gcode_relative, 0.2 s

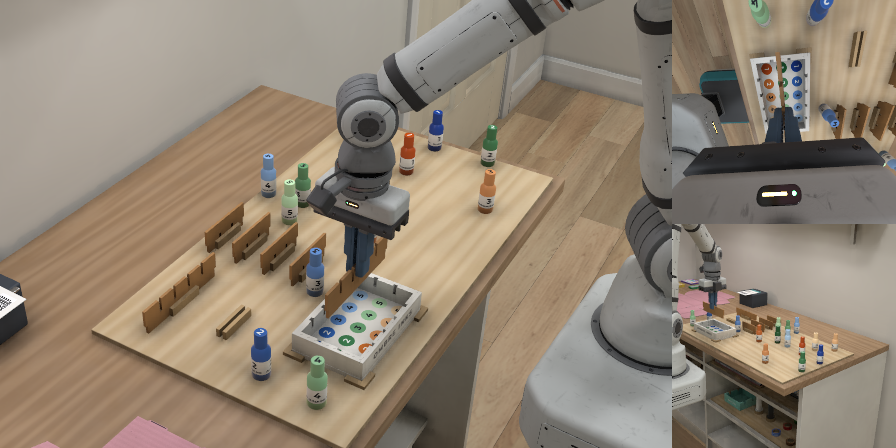R 397 236 132, 0 1 -100, 100 4 0, 3. Camera -103 1093 894, 43 -69 -58, -84 -55 3

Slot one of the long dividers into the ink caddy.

G91 G1 X-12.7 Y-7.0 Z-22.7 A0.0 B0.0 C0.0 S0.0
